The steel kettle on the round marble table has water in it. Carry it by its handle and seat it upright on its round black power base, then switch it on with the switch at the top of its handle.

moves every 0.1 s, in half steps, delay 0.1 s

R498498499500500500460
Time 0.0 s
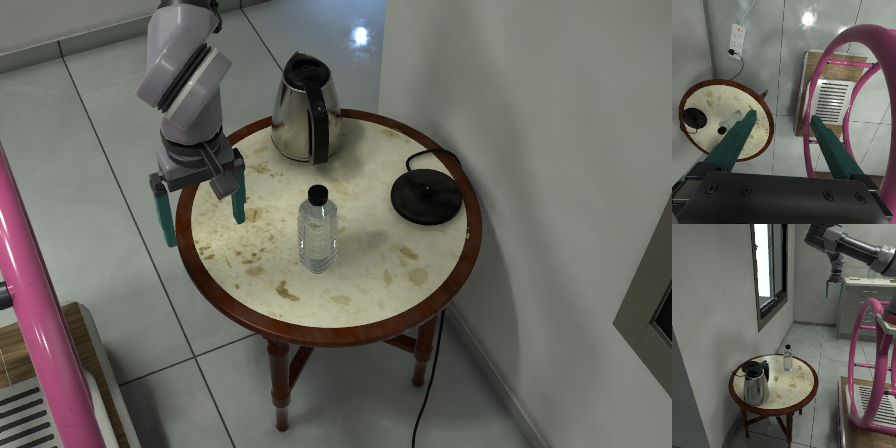C550 R467727432500600500410500457080e451637523

R500504510500498500460
R503510525500494497460
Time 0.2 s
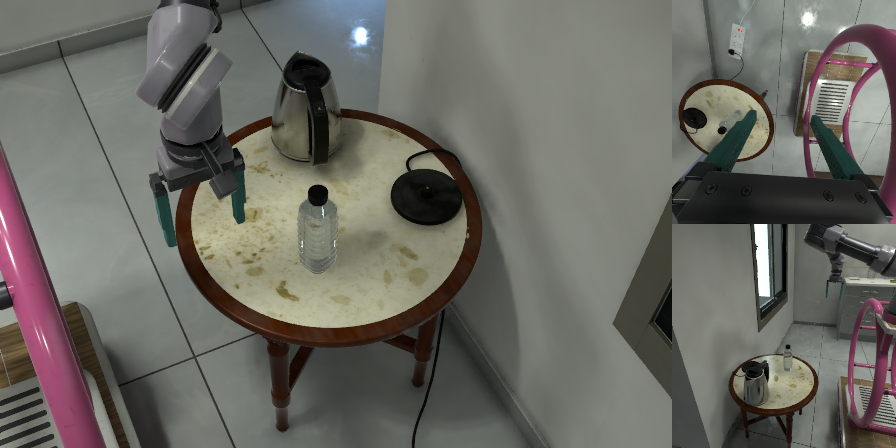C550 R467727433500600500410500456080e451638524

R506522553498488496500
R508534579497482495469
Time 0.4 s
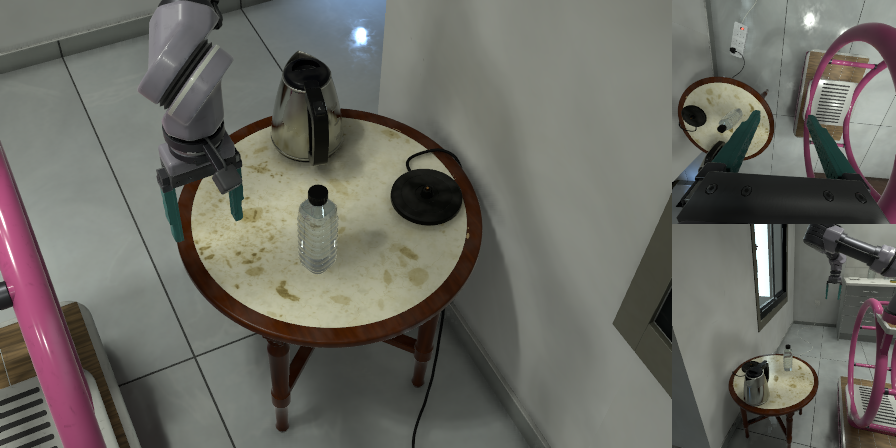C550 R468729436501600500411501454054e451638526

R511544598496476492500
R512546607496474492500
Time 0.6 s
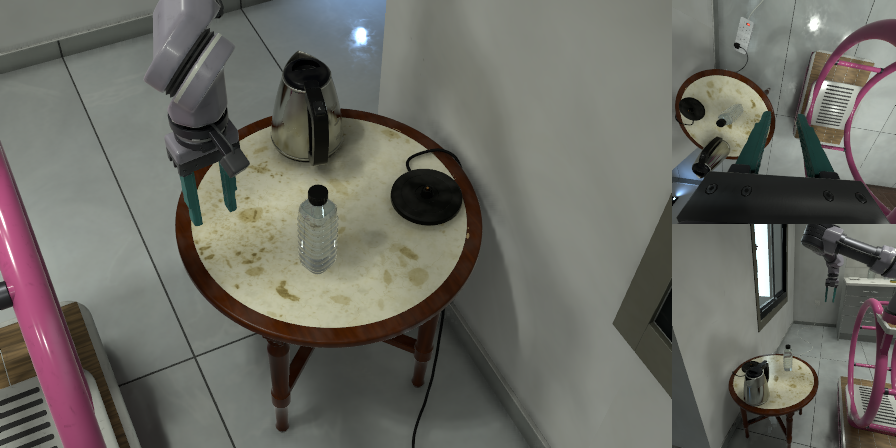C550 R469734448504600498416503445038e446640539

R513548611496470492500
R515548612496466489500
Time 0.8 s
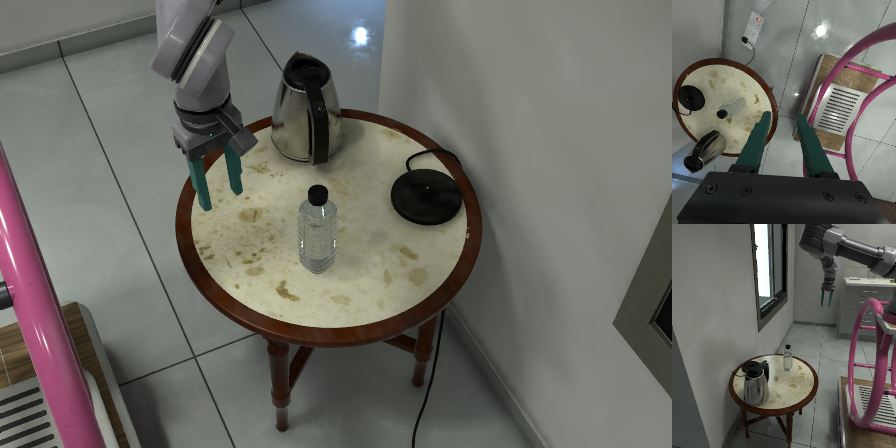C550 R471740460507600497423504437038e441643549

R515548612496466489500
R513548611496466489500
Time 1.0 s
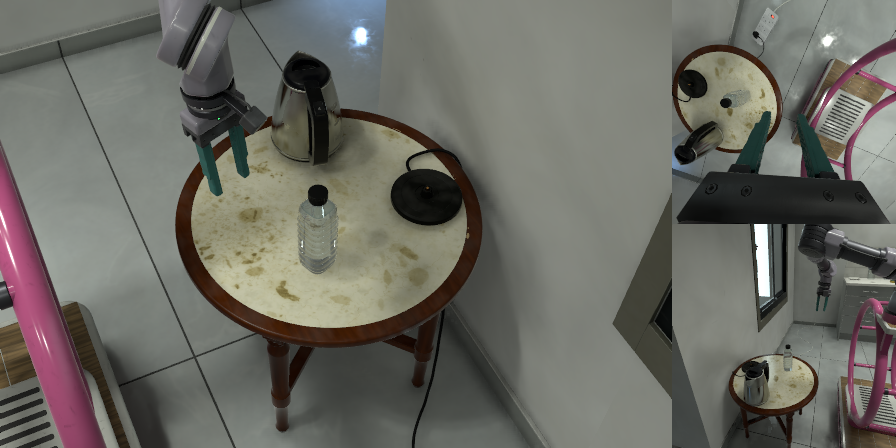C550 R472745472512599497432506427038e435646559

R515548612494464488500e434544588
R515548612494462488500e429548584
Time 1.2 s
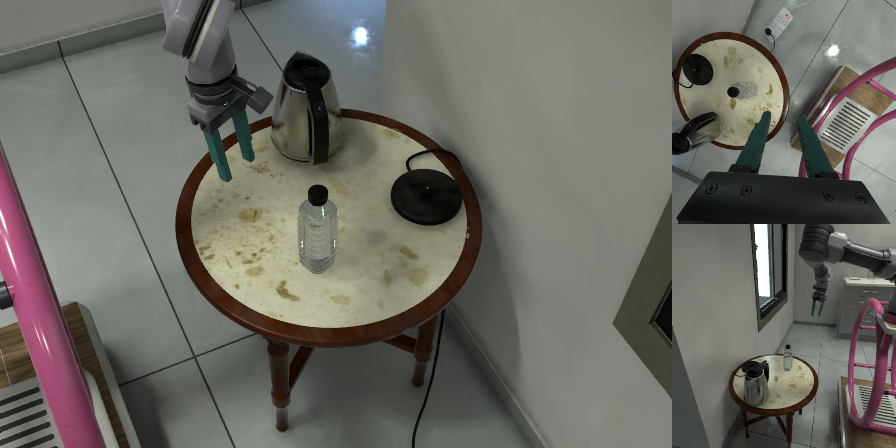C550 R474750484516599497442507419038e428650568

R514548614494462488500e426548576
R515548612496462486500e426548569
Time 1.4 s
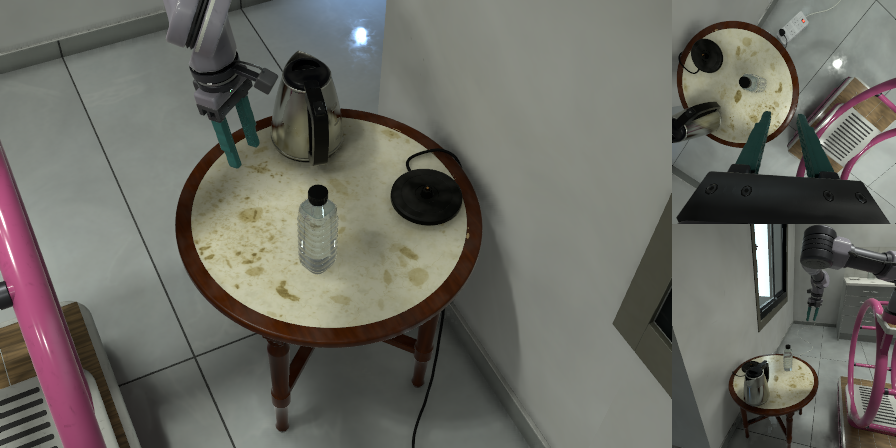C550 R475754493520598497451507413038e424653573

R515548612496462486500e424552562
R514546614496462489500e424554557
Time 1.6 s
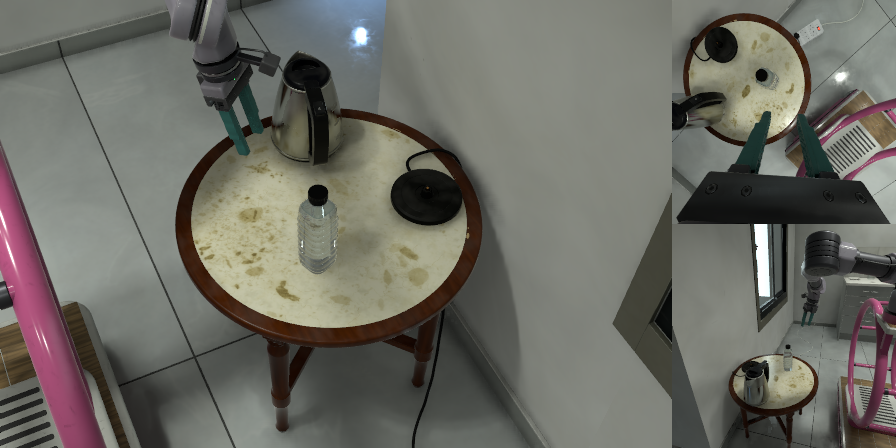C550 R476760506525597498465507407038e415658580

R514546614496462489500
R515548615497464487500
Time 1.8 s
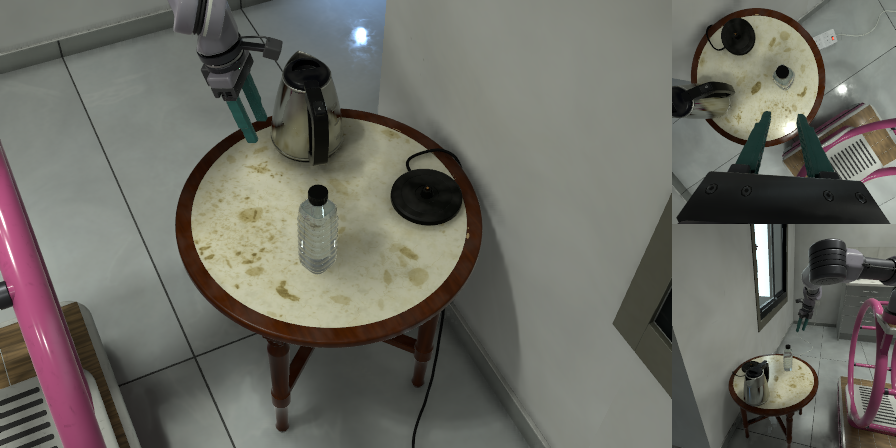C550 R478765518528596500478506403038e407663586

R516552611496466486500
R517554609494466488500
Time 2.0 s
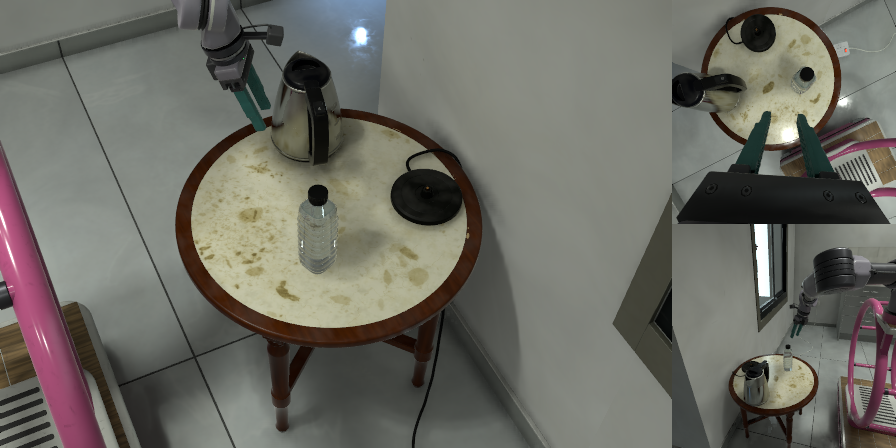C550 R480770530532595502491506401038e399669591

R519560608496468489500e441570522
R521564602498470490500e452576512
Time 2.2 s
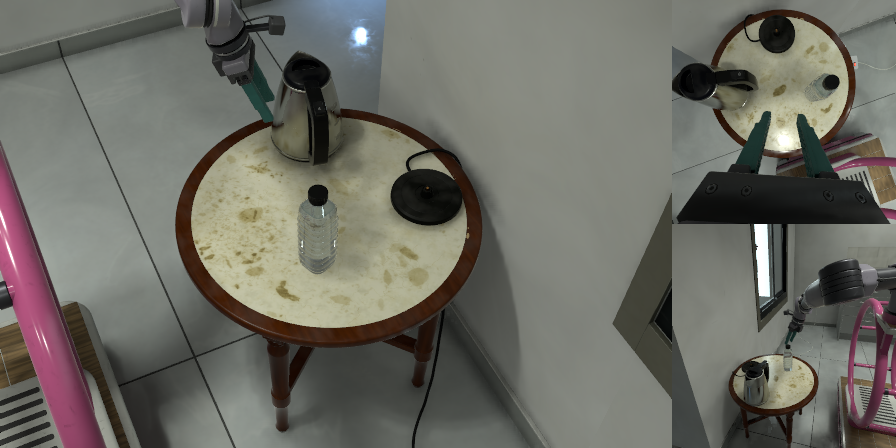C550 R481777542536593505504503400038e392676594

R524572588496472492500e468578505
R528580574498476493500e483580496
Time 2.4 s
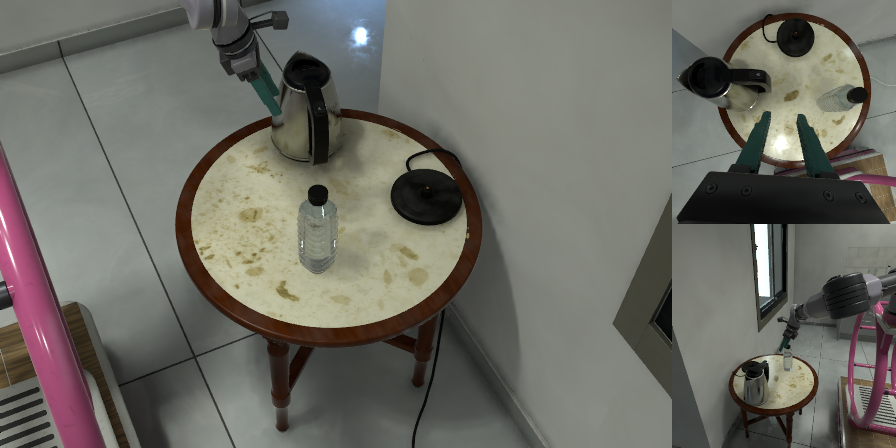C550 R484784553538592507515502401038e386683596

R526572547499484494500
R520554523
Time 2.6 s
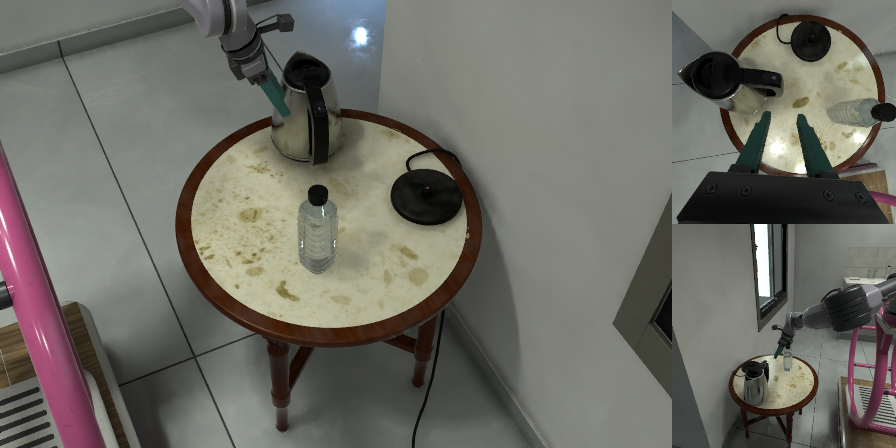C550 R487793560539592509523500403038e384692596

R512530507
hold
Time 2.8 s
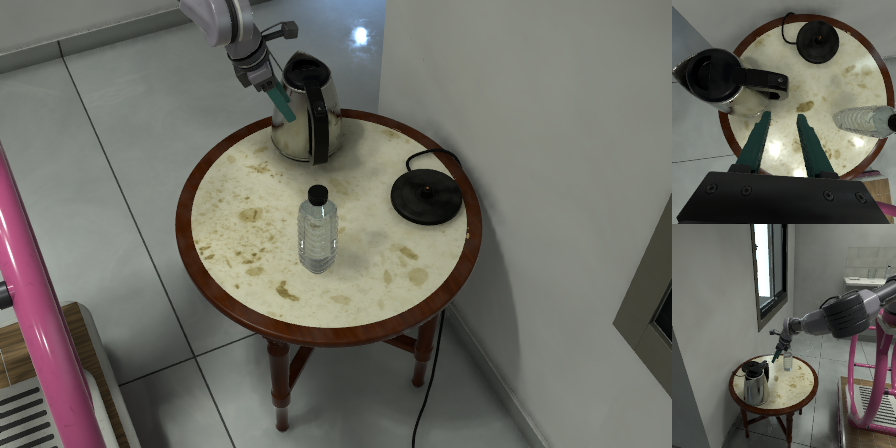C550 R489799562540591510524500403038e385698594

hold
R500496497
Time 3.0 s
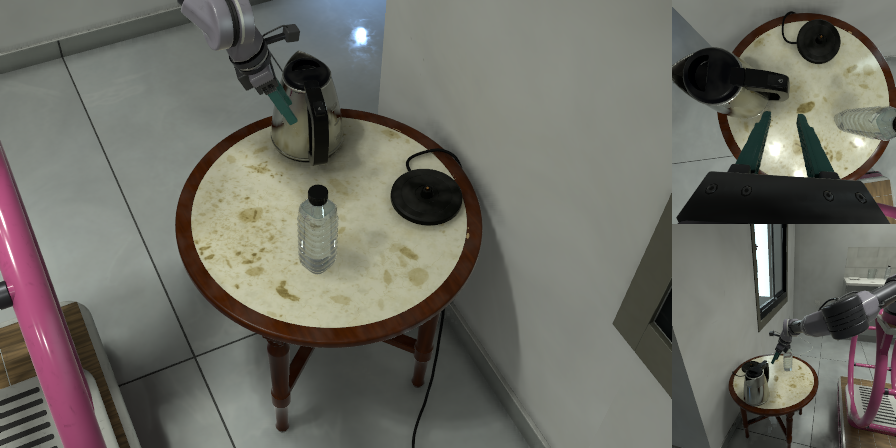C550 R489799562540591510524500403038e385698594

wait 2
R500494497
hold
R500496497
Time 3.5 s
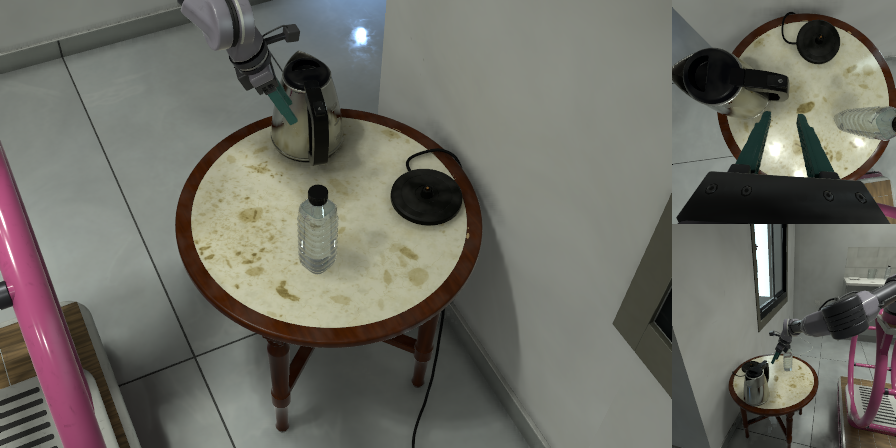C550 R489799562540591510524500403038e385698594

hold
hold
R506510499
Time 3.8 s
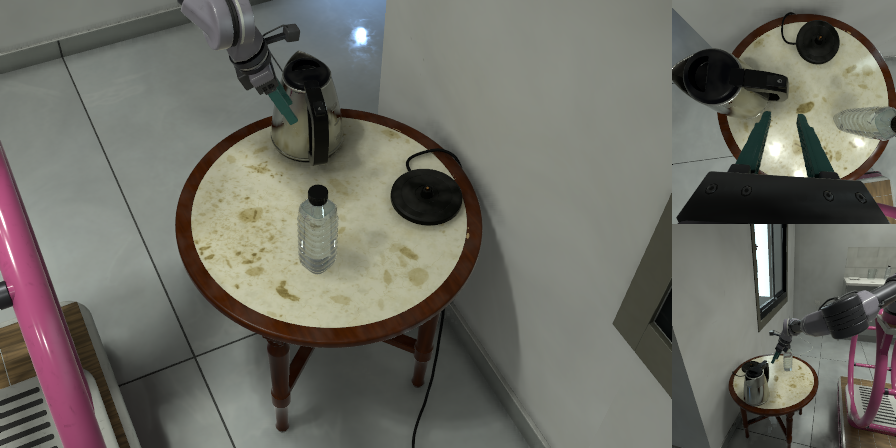C550 R489799562540591510524500403038e385698594

R512524502
R520544504
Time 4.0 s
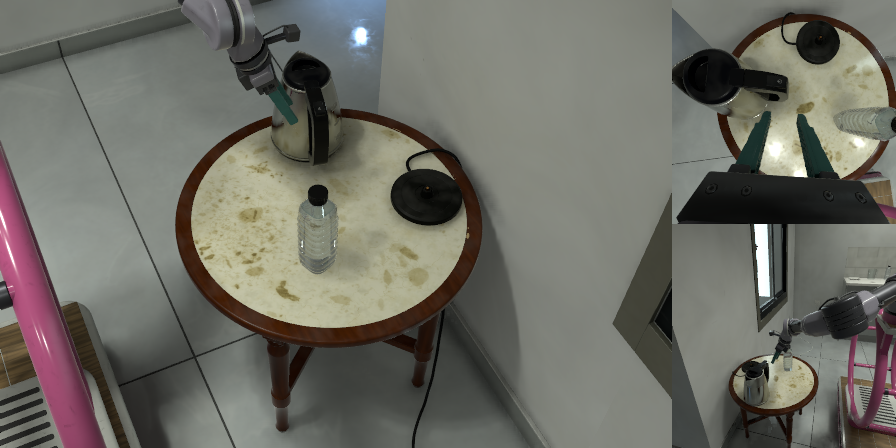C550 R489800562540591510524500403038e386698594

R527558509e521548481
R532568508e532546477
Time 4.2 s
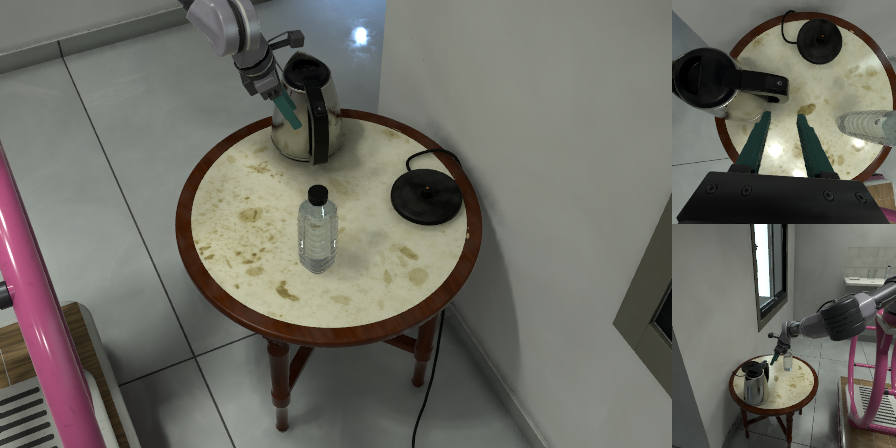C550 R491804563540591510524500403038e388701593

R532570508e547524474
R535566505501502498500e558510472
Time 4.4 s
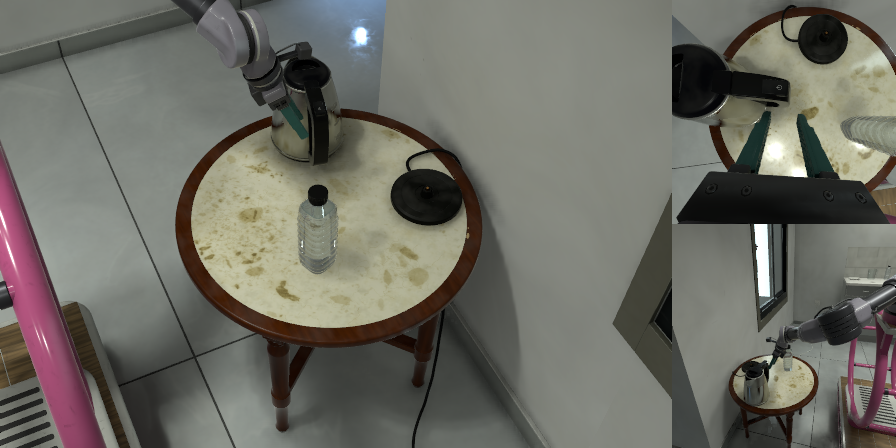C550 R495812564540591510524500403038e391706590

R533558506e559504471
R529544505e547506474
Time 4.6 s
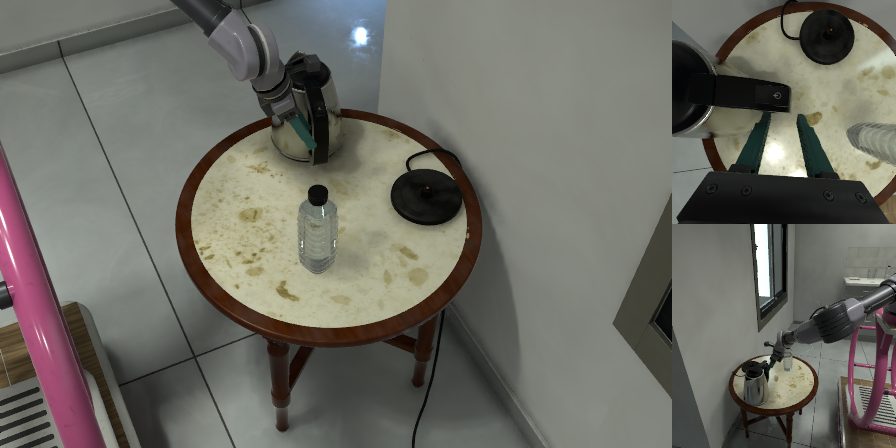C550 R500821565540591510523500403038e401708586

R522530505e529512480
R516520503e517516485
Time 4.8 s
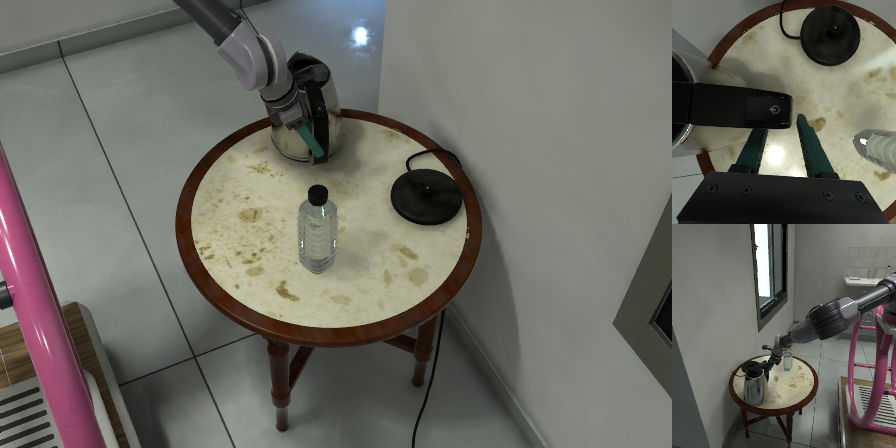C550 R502825566540591510523500403038e403708584

R513514503
hold
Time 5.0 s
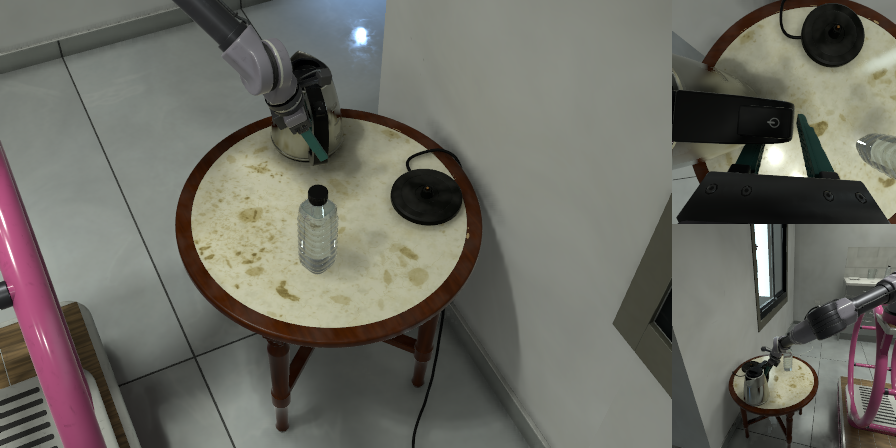C550 R504827566540591510523500403038e405710583

R501500498
hold
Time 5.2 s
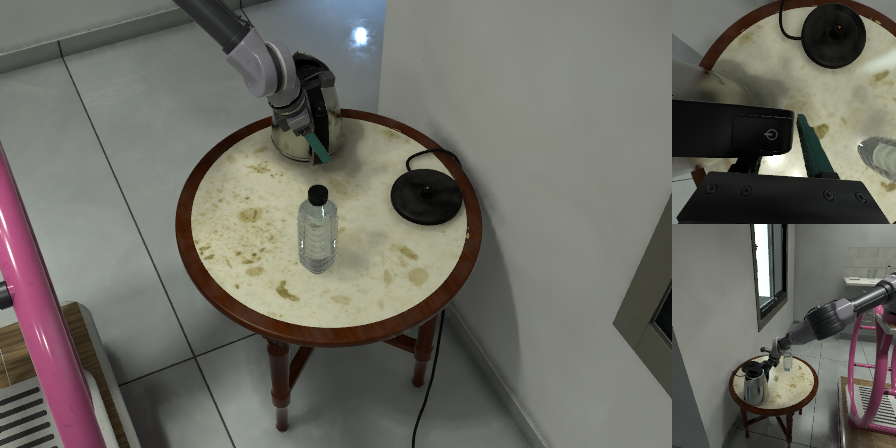C550 R505828566540591510523500403038e406711582

R500498500500500500462
hold
hold
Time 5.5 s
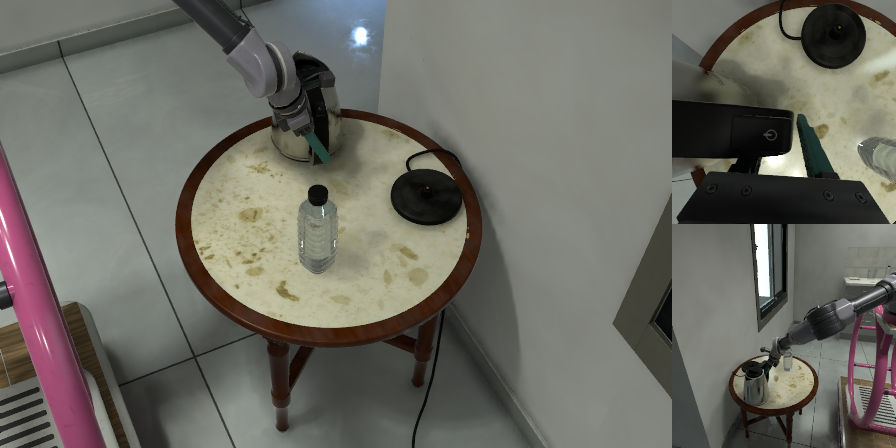C550 R505829566540591510523500403038e406711582

R500496497
hold
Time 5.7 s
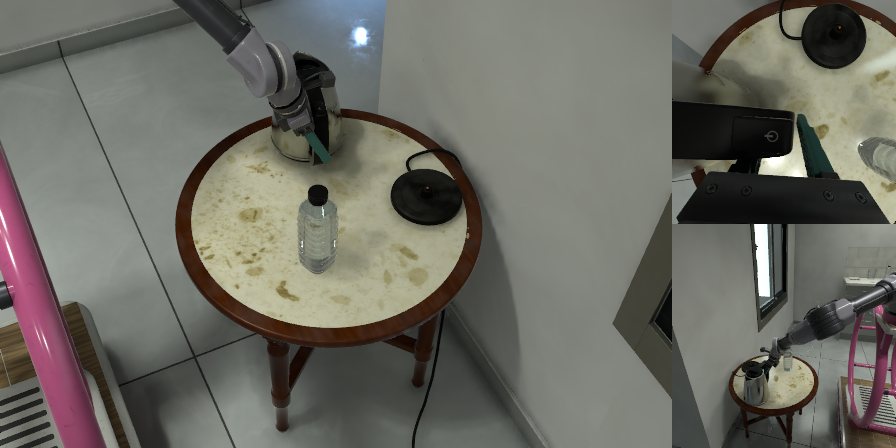C550 R505829566540591510523500403038e406711582

hold
hold
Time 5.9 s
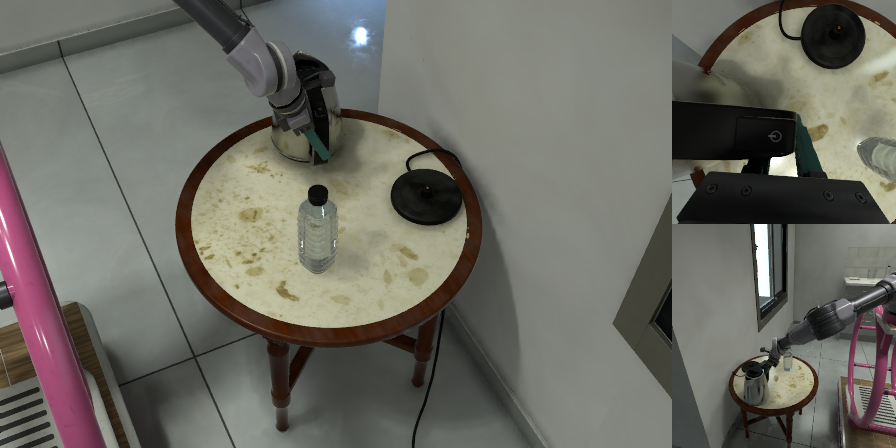C550 R505828566540591509523499403022e406711582

hold
R498488499
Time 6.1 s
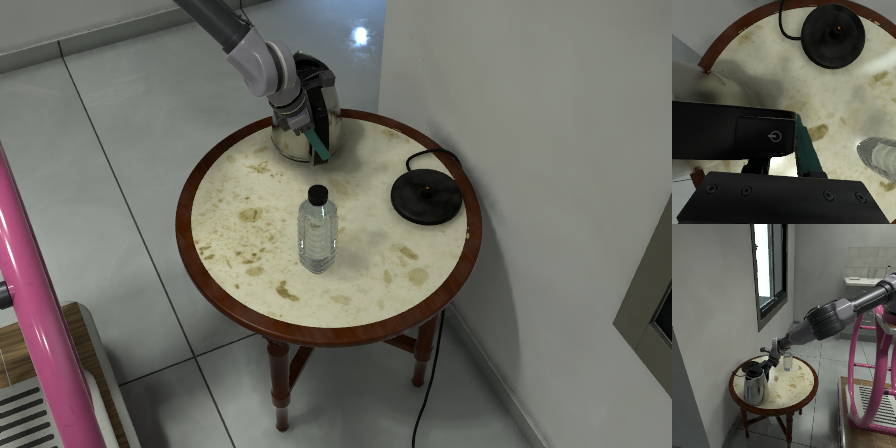C550 R505828566540591509523499403022e406711582

R498476499
R503454500
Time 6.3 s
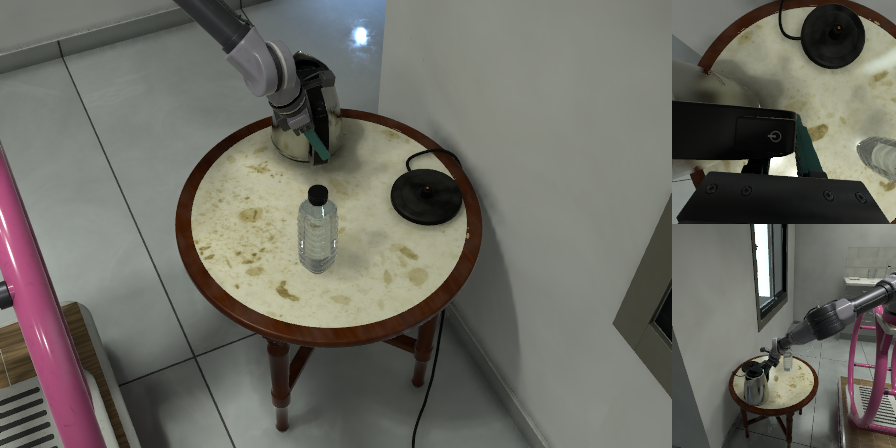C550 R505828566540591509523499403022e405710582

R507438498
R517434488e517458504
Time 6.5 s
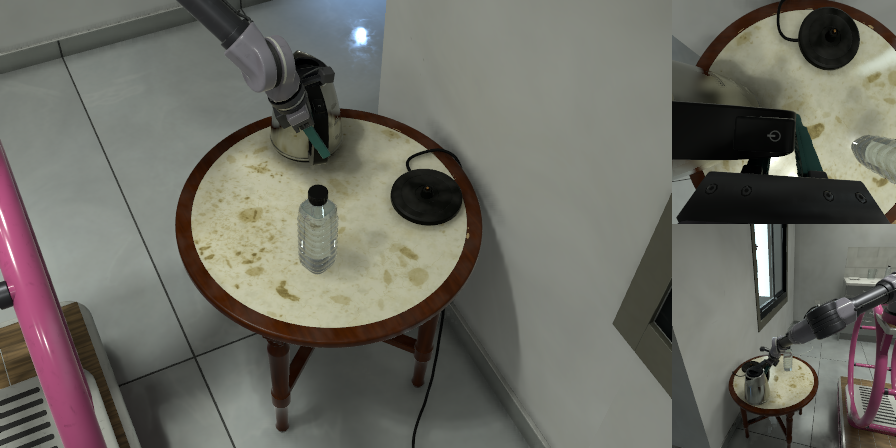C550 R505825566541591506523496403023e405708583

R526436477506504502500e527466496
R538452466506508502500e542474483
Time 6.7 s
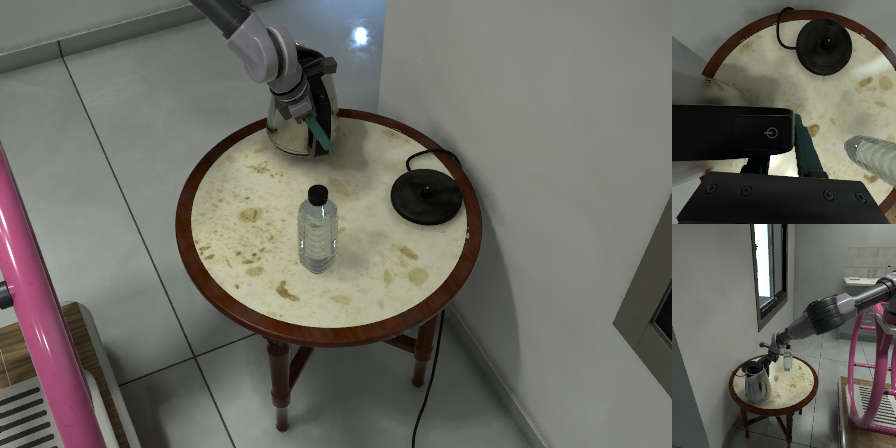C550 R507819565541591507524497403023e406704584

R549468455507512501500
R559484442507516501500
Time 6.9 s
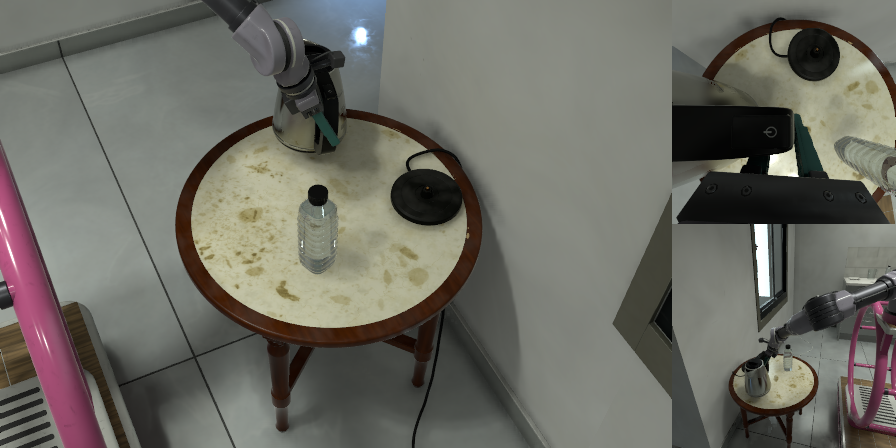C550 R511814562541591505521496402023e408701583

R565492439510518503500
R568494432510522503500e573508441
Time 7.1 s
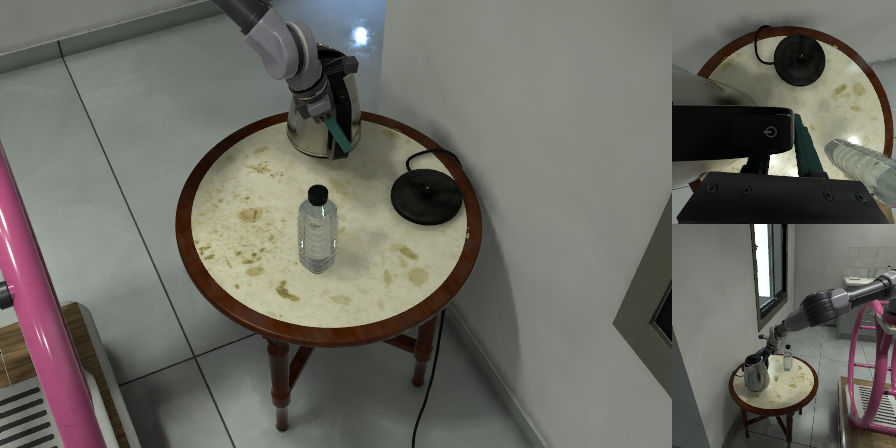C550 R517813556542591502516495401023e414701580

R569494430509522502500e567514439
R570494433508522499500e564514436
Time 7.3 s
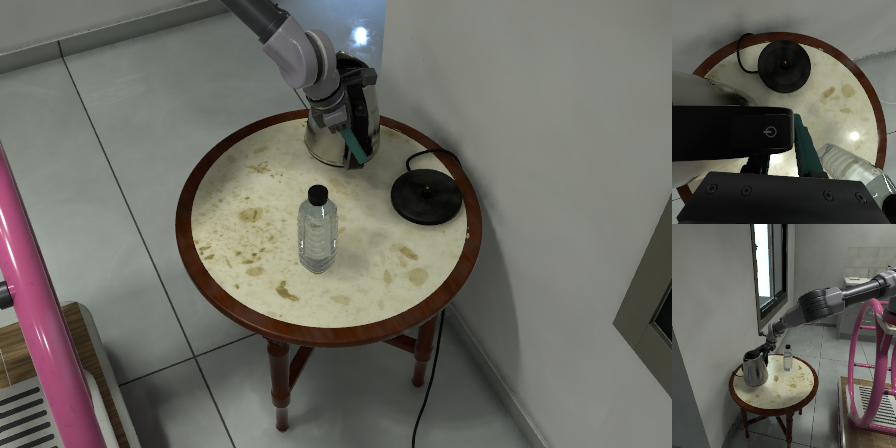C550 R526814546541591499506496400023e424703571

R568492434508520499500e562512432
R564492443508516499500e557514433
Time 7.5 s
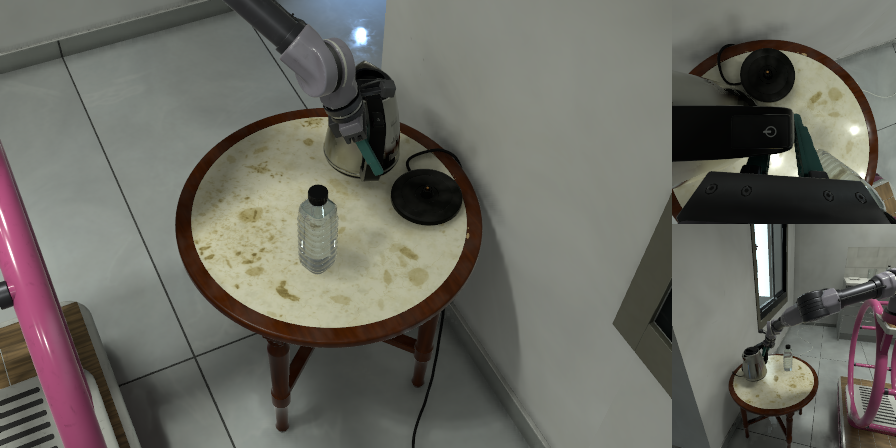C550 R532814541541591496499496400023e427704568

R556492453508512499500e550512438
R543494465508508499500e540508447
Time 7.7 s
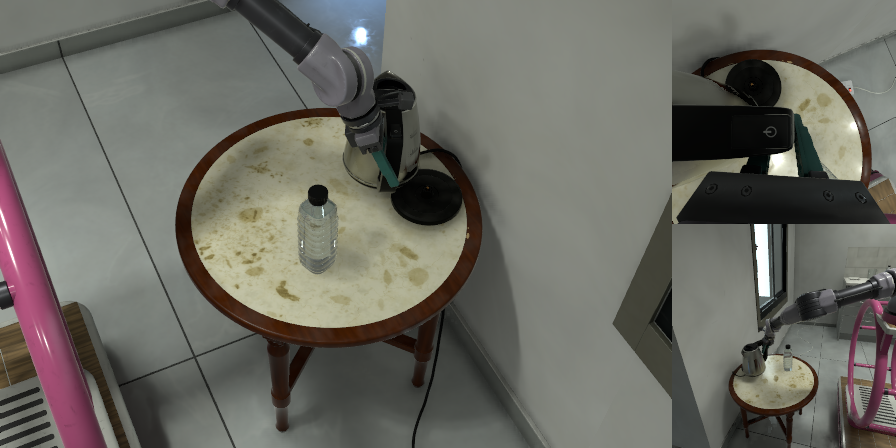C550 R541814533541591493492496400023e435708559

R529492477508504499500e530502460
R513492493e519496477
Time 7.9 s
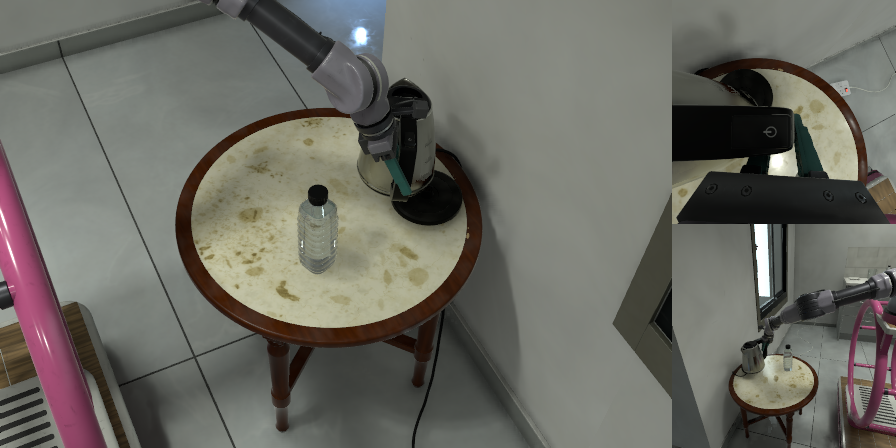C550 R545814530540591492490496401023e436709556

Re512494489
hold
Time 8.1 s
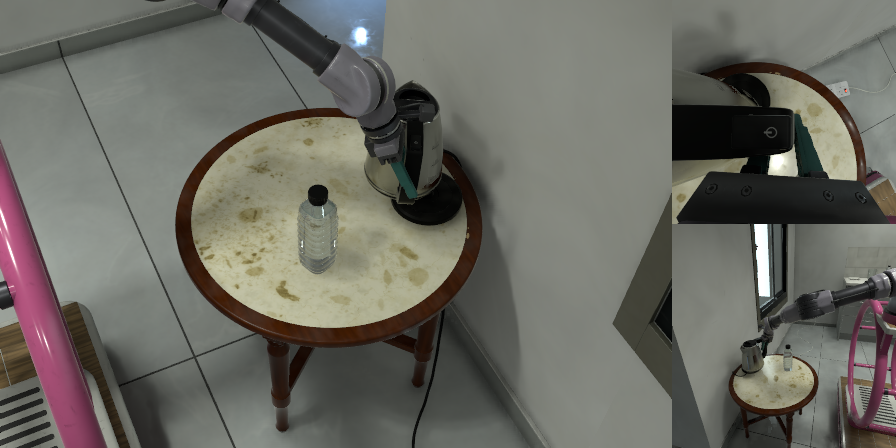C550 R546814529540591492489497401023e438709554

R499490502510500498500
R500492500511500499500
